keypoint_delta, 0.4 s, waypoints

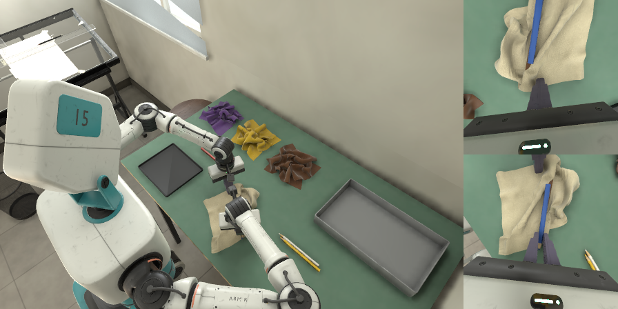R -40 995 492, -1 97 24, 100 0 7, 13. L -85 1011 673, 0 100 0, -92 0 -39, 0. Base. Camera 1025, -6 76 65, 100 7 0

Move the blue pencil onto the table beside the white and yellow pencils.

R502472490505501499496501500 L500501500 B500500500
